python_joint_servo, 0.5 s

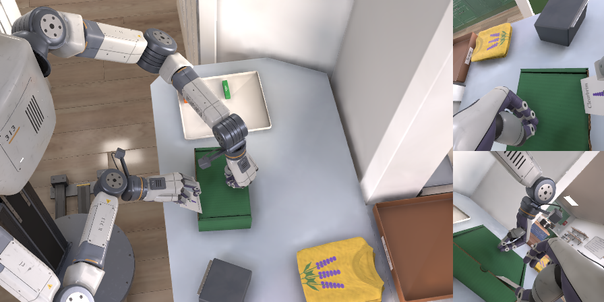R joints 51 18 -100 112 -17 -73 85, 451 91 1021, 43 17 -89, 79 40 46, 43, tips 15 16 124, 24 74 125, 6 74 125, -10 40 66, -21 39 59. L joints 41 35 -53 85 50 -74 8, 549 200 952, -32 17 -93, -82 45 36, 0, tips 14 -39 124, 23 -46 124, 5 -48 124, -10 -42 60, -21 -41 55. Torso joints 895. Base. Camera 717 -521 2443, -12 47 -87, 96 28 2
right.servo_j([0.897, 0.318, -1.744, 1.949, -0.301, -1.283, 1.480])
right.gripper.move(0.043)
right.move_thumb(0.015, 0.016, 0.124)
right.move_index(0.024, 0.074, 0.125)
right.move_middle(0.006, 0.074, 0.125)
right.move_ring(-0.010, 0.040, 0.066)
right.move_little(-0.021, 0.039, 0.059)
left.servo_j([0.715, 0.607, -0.920, 1.475, 0.869, -1.294, 0.145])
left.gripper.move(0.000)
left.move_thumb(0.014, -0.039, 0.124)
left.move_index(0.023, -0.046, 0.124)
left.move_middle(0.005, -0.048, 0.124)
left.move_ring(-0.010, -0.042, 0.060)
left.move_little(-0.021, -0.041, 0.055)
torso.move(0.895)
base.move(0.000, 0.000, 0.000)

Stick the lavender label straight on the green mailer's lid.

right.servo_j([0.899, 0.322, -1.742, 1.947, -0.297, -1.278, 1.479])
right.gripper.move(0.040)
right.move_thumb(0.015, 0.019, 0.124)
right.move_index(0.023, 0.074, 0.126)
right.move_middle(0.006, 0.074, 0.126)
left.servo_j([0.712, 0.605, -0.922, 1.465, 0.868, -1.289, 0.140])
left.move_thumb(0.014, -0.043, 0.123)
left.move_index(0.025, -0.051, 0.125)
left.move_middle(0.006, -0.048, 0.125)
left.move_ring(-0.010, -0.041, 0.060)
left.move_little(-0.022, -0.041, 0.054)
